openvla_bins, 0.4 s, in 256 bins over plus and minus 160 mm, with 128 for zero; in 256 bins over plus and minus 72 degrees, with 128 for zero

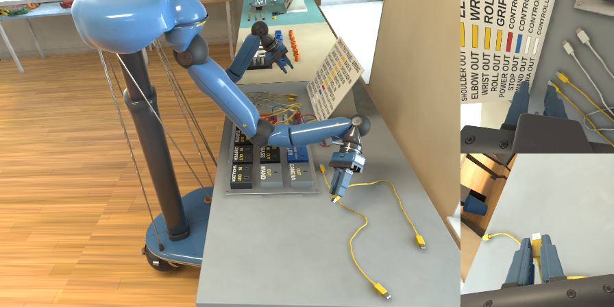R 328 117 995, -35 92 -15, -43 -2 90, 15. L 270 -399 1518, 63 62 46, -77 52 36, 25. Base. Camera 807, -9 -80 -60

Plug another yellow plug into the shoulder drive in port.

127 123 125 121 177 114 0 127 131 122 130 127 127 67 128 128 128
